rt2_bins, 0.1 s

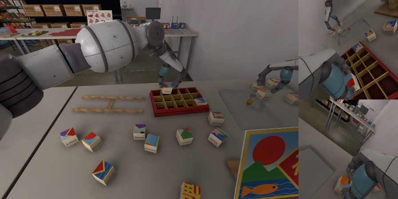R 581 -794 73, 0 2 -100, 99 -16 0, 51, tips 21 22 153, 30 94 155, 6 94 154. L 740 -293 90, 12 8 -99, 21 97 10, 40, tips 22 -27 153, 30 -86 155, 6 -87 154. Base. Camera 267 -28 431, 73 -25 -63, -33 -94 0

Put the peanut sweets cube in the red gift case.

0 128 128 128 128 128 128 145 128 128 128 128 128 128 128 128 128 128 128 128 128 128 128 202 128 128 128 128 128 128 128 128 128 128 128 128
